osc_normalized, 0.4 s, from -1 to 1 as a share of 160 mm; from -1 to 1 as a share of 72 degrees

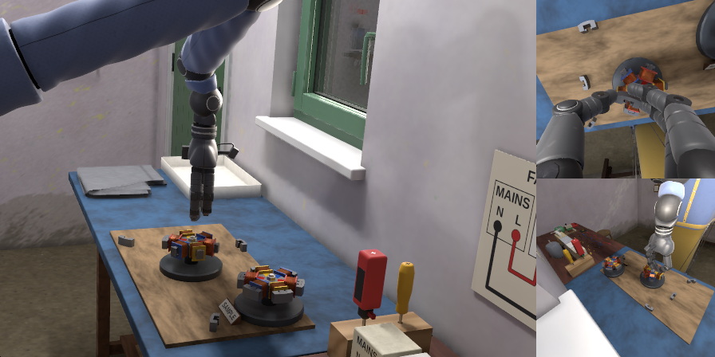R 640 128 156, -1 -1 -100, -25 -97 1, 24, tips 0 -24 176, 15 11 173, -15 33 179. Base. Camera 141 -1367 690, 40 88 -27, 92 -39 8

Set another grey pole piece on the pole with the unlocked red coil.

[0.207, -0.333, -0.153, -0.010, 0.003, 0.005, 0.87, 0.000, -0.023, 0.013, 0.000, 0.016, 0.004, 0.000, 0.004, 0.003, 0.000, 0.000, 0.000]
